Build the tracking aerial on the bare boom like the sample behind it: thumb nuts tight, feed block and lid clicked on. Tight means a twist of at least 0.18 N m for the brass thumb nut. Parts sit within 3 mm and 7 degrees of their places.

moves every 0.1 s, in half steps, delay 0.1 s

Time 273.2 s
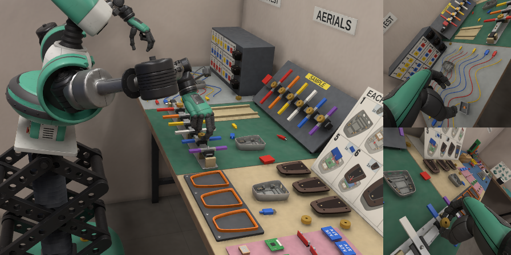C525 R513651559500600500569500428021t515529624i524565625m506565625r490543556l478542551e482586496 L445626725500600501401500515050t515486625i524421625m507420625r490460566l479461559e352611699

R498500498500400500500t500495500i500505500m500505500r500499501l500499501
R498500498500390500500t500495500m500505500r500499502l500500503e429544400
R498498498502388500500t500496500r500498506l501498505
R498498498502390500500i500502500r500499504l500499503
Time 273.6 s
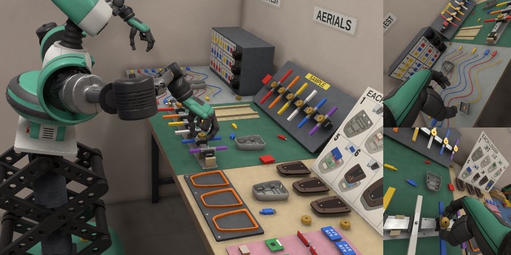C525 R513651559500600499600500493031t515524624i524570625m506570625r490542557l478541553e471591479 L445626725500600501401500515050t515486625i524421625m507420625r490460566l479461559e352611699

R500498498502394498500r500499506l501498504
R500500498502400498500r500499505
R500500498502406500500l501499503
R502498498502408500500
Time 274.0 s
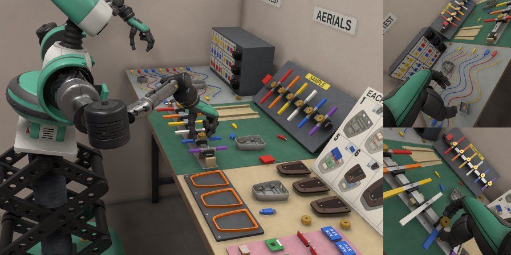C525 R513651558501600499577500564033t515523624i524571625m506571625r490540565l479539558e457603466 L445626725500600501401500515050t515486625i524421625m507420625r490460566l479461559e352611699

R502500500502408500500r500500501e509494505
R502498500502406500500l500500501
R502498498500398500500
R502500498500392500500
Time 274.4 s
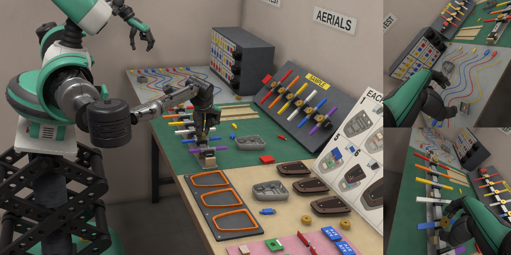C525 R513651558501600500520500598033t515523624i524571625m506571625r490540566l479539559e458602467 L445626725500600501401500515050t515486625i524421625m507420625r490460566l479461559e352610699

R504500501502388500500
R502500502502388502500e573480566
R502498502500388500500
R502498502498388500500
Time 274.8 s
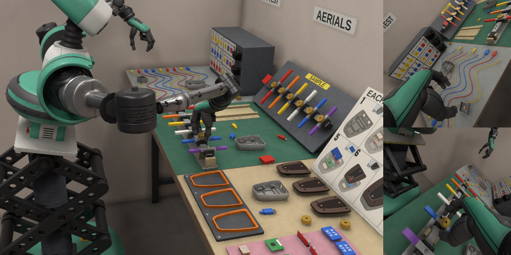C525 R514651558501600501442499582033t515523624i524571625m506571625r490540566l479539560e471599478 L445627725500600501401500515050t515486625i524421625m507420625r490460566l479461559e352611699

R500498502498388500500e560488584
R500502500498390500500e548480582
R500502500498390500500e538478579
R500502500498388500500
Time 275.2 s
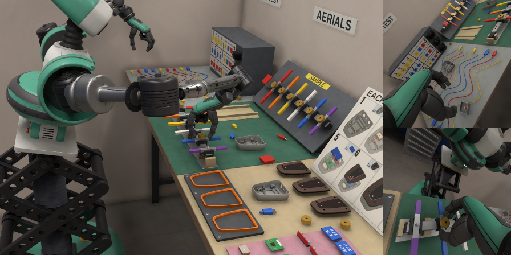C525 R514651559500600502401500514033t515523624i524571625m506571625r490540566l479539560e484596495 L445626725500600501401500515050t515486625i524421625m507420625r490460566l479461559e352611699

R500502500498388498500e521486558
R500500500498398498500e511476544
R500498500498438500500
R500498500498478500500
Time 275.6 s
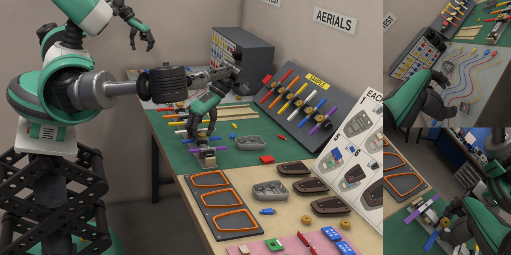C525 R514651559500600502418501443034t515523624i524571625m506571625r490540566l479539560e488592507 L445627725500600501401500515050t515486625i524421625m507420625r490460566l479461559e352611699

hold
hold
Rt500503500i500497500m500498500
R500500500500504500500t500508500i500492500m500492500
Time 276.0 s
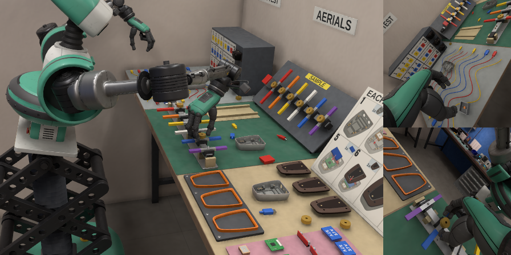C525 R514651559500600501420500440033t515523624i524571625m506571625r490540566l479539560e489591508 L445626725500600501401500515050t515486625i524421625m507420625r490460566l479461559e352611700

R500500500500510500500t500510500i500489500m500489500
R500500498500516500500t501502500i500499500m500499500
R500500498500528500500t501507498i499497499m500499499r500500498l500501498
R500500498500548500500t502515495i498494498m500496497r500500497l501500497
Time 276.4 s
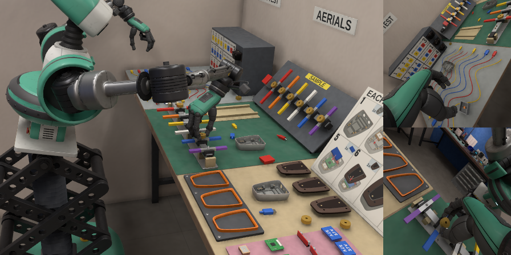C525 R514651559500600501415500447022t514529624i524565625m506565625r490540566l479539560e489592507 L445626725500600501401500515050t515486625i524421625m507420625r490460566l479461559e352611700

R500500498500576500500t502518494i499492497m500493497r500500497l501501497e489504468
R500500498500598500500r500500497l501501497
R498498498500610500500t503517495i499491497m499492498r500500497e472508435
R499498496500612500500t503516495r500500497l500500498
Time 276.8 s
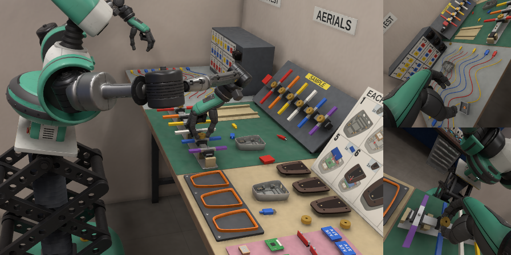C525 R514652559500600501400500504018t514532623i524564625m507565624r490540562l479540556e486593501 L445626725500600501401500515050t515486625i524421625m507420625r490460566l479461559e352611699

R498498498500612500500r500500497l500500498e452508418
R498500498502614500500
R498500498502614500500r500501497l500501498e432512415
R498498498500612498500 Le500502500
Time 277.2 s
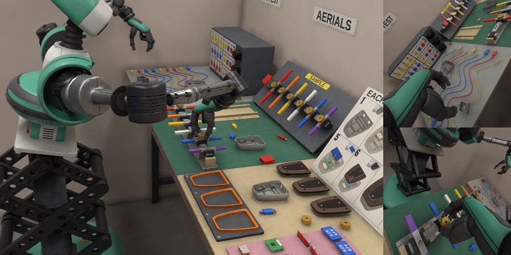C525 R514652558500600500435500576017t514532623i524564625m506564624r490540559l479540553e477596485 L445627725500600500401500515050t515486625i524421625m507420625r490460566l479461559e352611699

R498500500500612498500
R496502501502612500500r499501499l500501499e428528440
R498500502502604500500
R496500501500598498500
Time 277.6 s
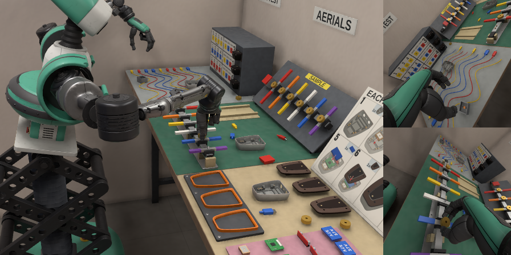C525 R514651558500600500511500599017t514532623i524564625m506564624r490541557l478541552e462600470 L445626725500600501401500515050t515486625i524421625m507420625r490460566l479461559e352611699

R498500502498594498500r500501499
R498500502500594500500
R500500502500594500500
R500500502498598500500
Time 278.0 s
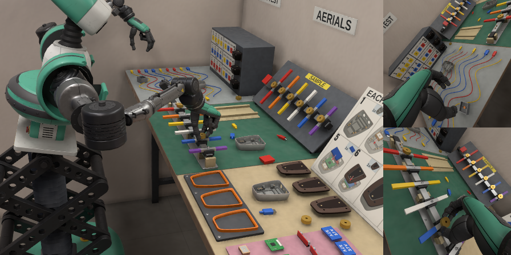C525 R513651558500600501572499569017t514532623i524564625m506564624r490542556l478542551e455603465 L445626725500600501401500515050t515486625i524421625m507420625r490460566l479461559e352611699

R500500502498602500500
R500500502498608500500
R502500502498612500500
R502500502498612500500e582442596
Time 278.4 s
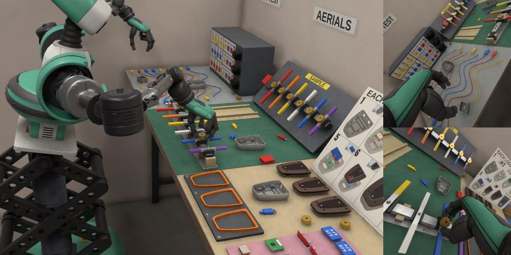C525 R513651558500600501600500501017t514532623i524564625m506564624r490542556l478542551e465598472 L445626725500600501401500515050t515486625i524421625m507420625r490460566l479461559e352611699

R502498502496612499500
R502498500496614501500e565462605
R502498502496606501500e549470591
R500498500496568499500
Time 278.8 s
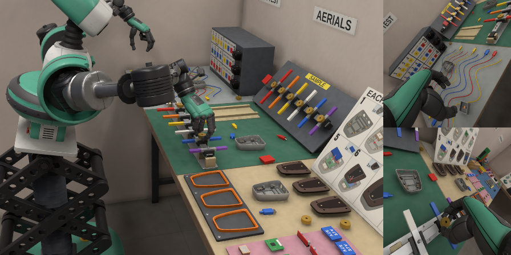C525 R513652559500600502569501428017t514532623i524564625m506563624r490542556l478542551e480588492 L445627725500600501401500515050t515486625i524421625m507420625r490460566l479461559e353612700

hold
hold
hold
hold
hold
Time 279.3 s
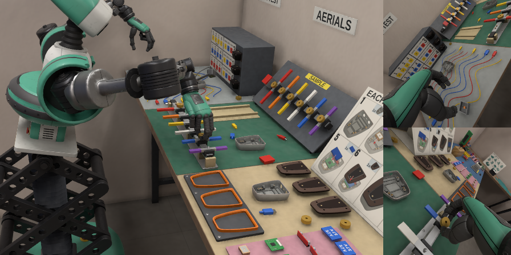C525 R513652559500600500553500415017t514532623i524564625m506563624r490542556l478542551e483586499 L445626725500600501401500515050t515486625i524421625m507420625r490460566l479461559e353612700

hold
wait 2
R502496498500494500500t502509498i499495499m500496499
R502496498500484500500t500501500i500499500m500499500
R500496498500462500500t500499500i500501500m500501500e484494473
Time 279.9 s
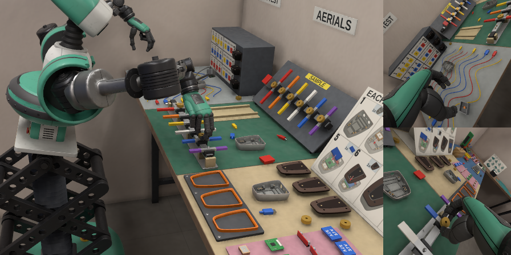C525 R513651559500600500556500417018t514531624i524564625m506563625r490542556l478542551e483586499 L445626725500600501401500515050t515486625i524421625m507420625r490460566l479461559e353612700

R500496500502438500500t500499500i500502500m500502500
R498498500502416500500t500499500i500503500m500503500
R498500498500400500500t500498500i500503500m500503500
R498500498500390500500t500494500i500504500m500505500r500500503l500498502e428542402
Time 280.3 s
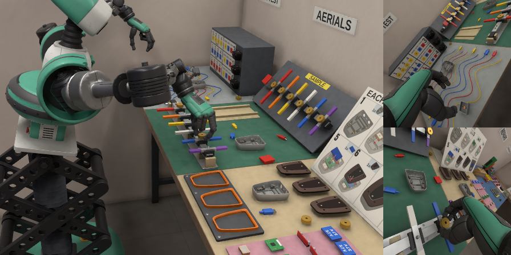C525 R513651559500600500589500454023t514529624i524567625m506566625r490542556l478542551e478587489 L445626725500600501401500515050t515486625i524421625m507420625r490460566l479461559e352611700

R498500498500388500500r500499504l501498503
R498500498502390500500t501496500i500502500m501503500r500497504l501498506
R498498498502394500500i500501500r500499505
R500500498502398500500r500499505
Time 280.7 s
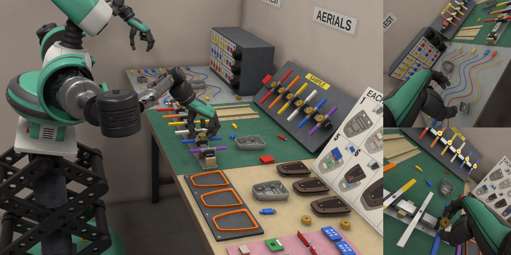C525 R513651558500600499595500533033t515523624i524570625m506571625r490540561l479539556e463598471 L445626725500600501401500515050t515486625i524421625m507420625r490460566l479461559e352611700

R502500498502402500500r500500504l500500502
R502498498502404500500l500500502
R500500498502404500500
R502498500502402500500r500500501
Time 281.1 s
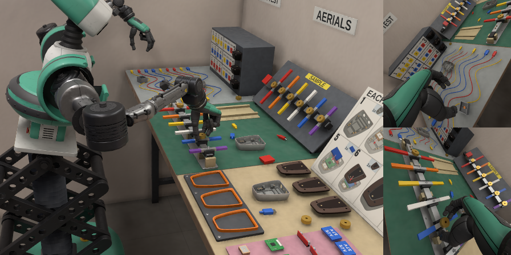C525 R513651558501600499550500587033t515523624i524571625m507571625r490540565l479539559e456604466 L445626725500600501401500515050t515486625i524421625m507420625r490460566l479461559e352611700

R502500500502396500500
R502500500502390500500
R502500502502388500500e570476557
R502498502500388500500
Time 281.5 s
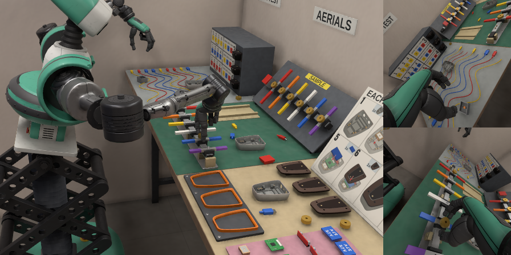C525 R514651558501600501476500597033t515523624i524571625m507571625r490540566l479539559e465601472 L445626725500600501401500515050t515486625i524421625m507420625r490460566l479461559e352611700

R502498502500388500500
R500500502500388500500e566484583
R500500500498388500500
R500498500498390500500e548478584
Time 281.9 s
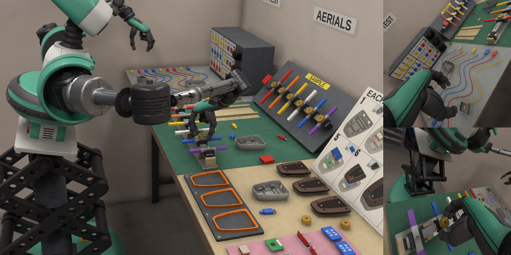C525 R514651558501600502413500549033t515523624i524571625m507571625r490540566l479539559e479597487 L445626725500600501401500515050t515486625i524421625m507420625r490460566l479461559e352612700

R500502502498390500500
R500502502498388498500e530486569
R500504500496388497500
R500500500496406497500e510480540
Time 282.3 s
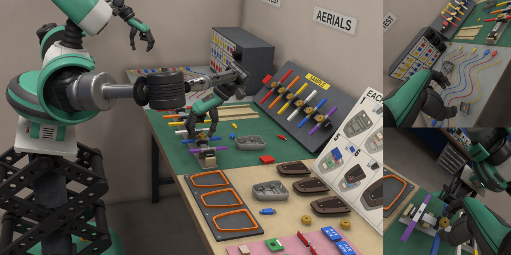C525 R514651559500600502405501470033t515523624i524571625m507571625r490540566l479539559e487594502 L445626725500600501401500515050t515486625i524421625m507420625r490460566l479461559e352611700

R500500500496446499500
R500498498
hold
hold
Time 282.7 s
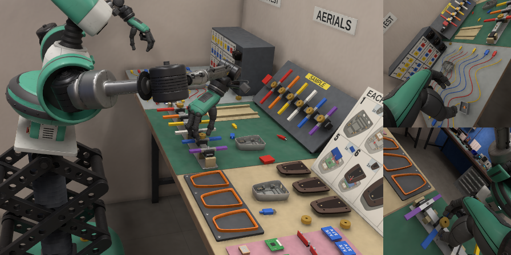C525 R514651559500600501420500440033t515523624i524571625m507571625r490540566l479539559e489592508 L445626725500600501401500515050t515486625i524421625m507420625r490460566l479461559e352611700

R500500498500502500500t500504500i500497500m500496500
R500500498500504500500t500510500i500491500m500491500
R500500498500508500500t500503500i500497500m500498500
R500498500500514500500t500506499i499498500m500498500r500500499l500500499
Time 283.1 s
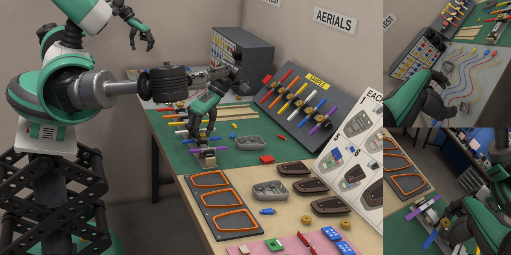C525 R514651559500600501419500442022t515528624i524565625m507565625r490540566l479539559e489592508 L445626725500600501401500515050t515486625i524421625m507420625r490460566l479461559e352611700

R500498500500530500500t501512497i499496499m499495498r500500497l500500497
R500500500500548498500t502520494i499491498m499490497l501500497e495502483
R500500498500576498500r500500497
R498500498500598500500t502518494i499491497m500491497r500500497l501501498e481506451
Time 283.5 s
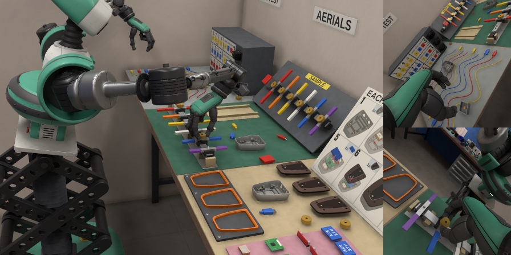C525 R514651559501600500406501466018t515531624i524564625m506564625r490540563l479539557e488593506 L445626725500600501401500515050t515486625i524421625m507420625r490460566l479461559e352611700

R499500496502610500500l501501498
R500500498502612500500r500500497l500500498e461508423
R498498498502612500500t503518494i498493498r500500497l500500498
R498498498500612500500e442508416
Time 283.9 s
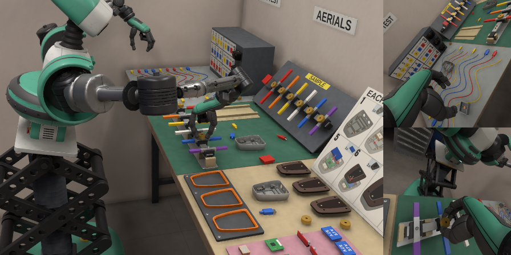C525 R514651558501600501410500544018t514531624i524563625m506564625r490540560l479540554e483594493 L445626725500600501401500515050t515486625i524421625m507420625r490460566l479461559e353612700

R498500498500612500500t503516495i499493498m500492497r500501498l500501498
R498500500500612500500t503518494i499492498m499491497l500501498
R498500500500612498500r500501498
R498500500500612498500r499501499l500501499e430524441
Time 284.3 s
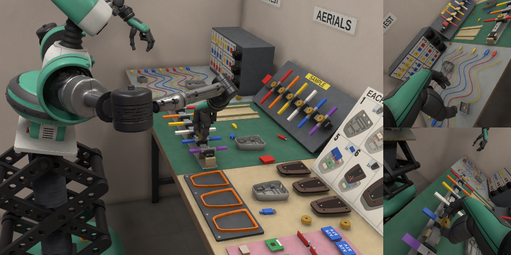C525 R514651558500600500471500596018t515531624i524564625m506564625r490541558l478541552e470598476 L445626725500600501401500515050t515486625i524421625m507420625r490460566l479461559e352611700

R498500500502604500500
R500500500502598500500
R500500500500594500500r500502499
R500500502500594500500
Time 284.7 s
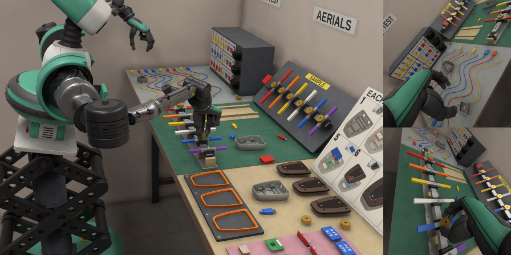C525 R513651558501600500544499590018t515531624i524564625m506564625r490541557l478542551e457602466 L445626725500600501401500515050t515486625i524421625m507420625r490460566l479461559e352611699

R500500500500596500500
R500500500498600500500
R502500500498602500500
R502500500500608500500
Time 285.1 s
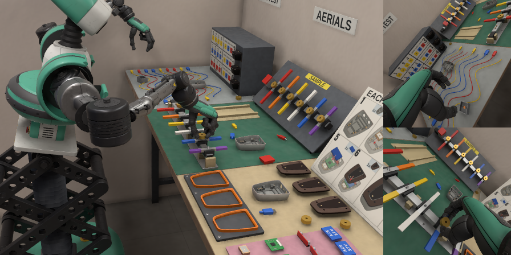C525 R513651558501600500592500539018t515532624i524564625m506564625r490543556l478542551e458602467 L445626725500600501401500515050t515486625i524421625m507420625r490460566l479461559e352611699

R502500500500612500500
R502500502500614500500e583444594
R502500500500614500500e573446602
R502500500498614502500
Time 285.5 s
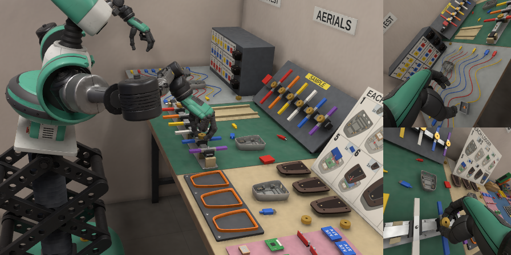C525 R513651559501600501592500461017t516531624i524564625m505564625r490543556l478542551e474593482 L445627725500600501401500515050t515486625i524421625m507420625r490460566l479461559e352611699

R502498500498606502500e544460592
R502498498500566502500t501518494
R500498498500526500500
Rt501515495i499494498m501493497
